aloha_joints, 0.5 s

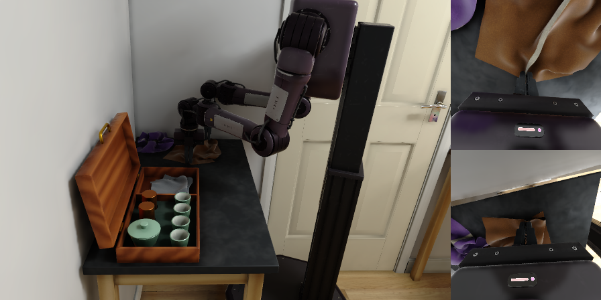R joints 0 0 -11 98 2 -98 84, 446 -156 37, 0 0 -100, -97 -26 0, 2. L joints 7 -3 -29 86 15 -93 -53, 449 39 14, 0 -1 -100, -93 -38 0, 3. Torso joints 835. Base. Camera -9 1132 600, 25 -87 -41, -95 -30 6
[0.123, -0.057, -0.504, 1.497, 0.255, -1.630, -0.933, 0.03, -0.002, 0.004, -0.192, 1.714, 0.035, -1.705, 1.470, 0.02, 0.835, 0.000, 0.000, 0.000]

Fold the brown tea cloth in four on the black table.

[0.121, -0.041, -0.509, 1.542, 0.214, -1.671, -0.980, 0.05, 0.011, 0.006, -0.202, 1.729, 0.061, -1.733, 1.508, 0.00, 0.835, 0.000, 0.000, -0.001]
